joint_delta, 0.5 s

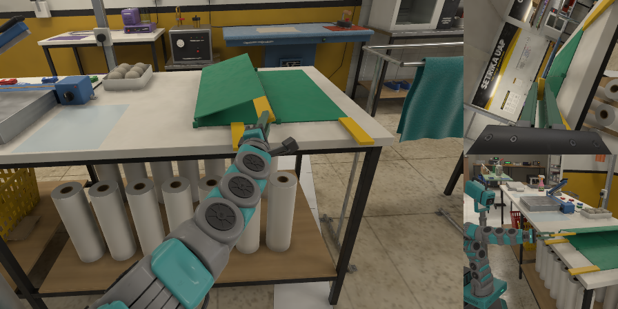R joints 3 -6 20 28 73 6 142, 570 35 944, 89 45 9, 21 -21 -95, 12. Torso joints 102. Camera 27 -354 1244, 62 59 -52, 68 -74 -3

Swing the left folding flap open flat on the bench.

R421488497486465493362497
